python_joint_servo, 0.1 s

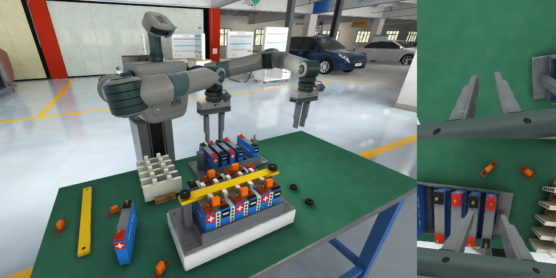R joints 96 16 -86 115 -83 93 -63, 475 10 175, 0 0 -100, -31 -95 -1, 50. L joints 112 54 -114 88 103 -85 16, 641 419 178, 0 0 -100, -27 -96 0, 32. Torso joints 656. Base. Camera 1059 -518 538, -69 59 -42, 65 76 -2
right.servo_j([1.670, 0.288, -1.499, 2.005, -1.451, 1.617, -1.106])
right.gripper.move(0.050)
left.servo_j([1.958, 0.935, -1.989, 1.545, 1.799, -1.476, 0.273])
left.gripper.move(0.032)
torso.move(0.656)
base.move(0.000, 0.000, 0.000)

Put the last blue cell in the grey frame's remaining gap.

right.servo_j([1.679, 0.453, -1.498, 2.057, -1.429, 1.631, -1.183])
left.servo_j([1.956, 0.936, -1.990, 1.545, 1.798, -1.474, 0.273])
torso.move(0.657)
